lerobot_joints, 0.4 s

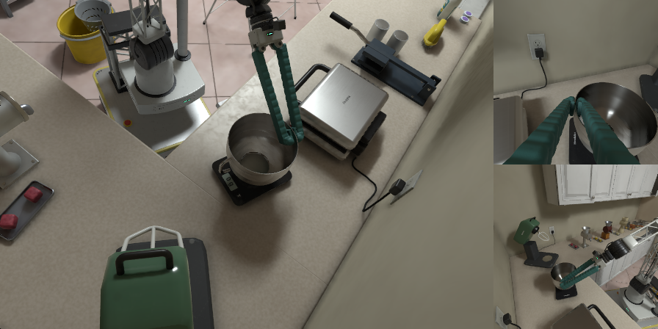R joints -16 -4 109 -33 26 43, 878 138 172, 80 -1 -59, -4 -100 -3, 2. Torso joints 99. Camera 1251 -356 1010, -35 34 -87, 47 87 15
{"j1.pos": -16.3, "j2.pos": -3.6, "j3.pos": 109.2, "j4.pos": -33.2, "j5.pos": 25.9, "j6.pos": 43.1, "grip.pos": 1, "t1.pos": 99.0}

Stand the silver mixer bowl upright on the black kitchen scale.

{"j1.pos": -17.9, "j2.pos": -3.3, "j3.pos": 111.1, "j4.pos": -36.9, "j5.pos": 25.0, "j6.pos": 46.4, "grip.pos": 0, "t1.pos": 99.2}
